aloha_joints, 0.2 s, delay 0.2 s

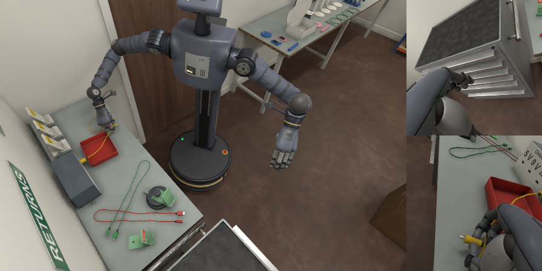R joints -31 63 10 96 102 -50 -47, 356 -427 24, -13 20 -97, 84 54 0, 0, tips 18 36 106, 19 56 108, 6 46 61, -10 42 55, -22 42 50. L joints 1 64 31 119 68 -93 14, 433 457 322, 0 0 -100, -100 0 0, 96, tips 15 12 123, 21 -106 124, 4 -106 125, -13 -107 122, -28 -104 102. Torso joints 758. Base. Camera 1020 323 1107, -58 -17 -79, -33 94 4
[0.025, 1.123, 0.538, 2.068, 1.193, -1.630, 0.238, 1.00, 0.015, 0.012, 0.123, 0.021, -0.106, 0.124, 0.004, -0.106, 0.125, -0.013, -0.107, 0.122, -0.028, -0.104, 0.102, -0.539, 1.099, 0.174, 1.675, 1.774, -0.869, -0.819, 0.00, 0.018, 0.036, 0.106, 0.019, 0.056, 0.108, 0.006, 0.046, 0.061, -0.010, 0.042, 0.055, -0.022, 0.042, 0.050, 0.758, 0.000, 0.000, 0.000]

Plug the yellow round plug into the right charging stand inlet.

[0.021, 1.119, 0.539, 2.070, 1.189, -1.629, 0.236, 1.00, 0.015, 0.012, 0.123, 0.021, -0.106, 0.124, 0.004, -0.106, 0.125, -0.013, -0.107, 0.122, -0.028, -0.104, 0.102, -0.737, 1.054, 0.346, 2.028, 1.268, -0.717, 0.005, 0.00, 0.021, 0.059, 0.090, 0.024, 0.034, 0.091, 0.006, 0.045, 0.063, -0.010, 0.044, 0.056, -0.022, 0.042, 0.051, 0.759, 0.000, 0.000, 0.000]
